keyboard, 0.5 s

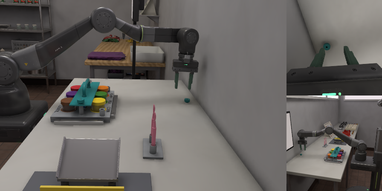R 196 324 1072, -1 100 0, -100 -1 3, 50. Base. Camera 1268, 1 33 94, 100 -4 0

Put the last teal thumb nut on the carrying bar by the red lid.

> d23 f44 w13 q4
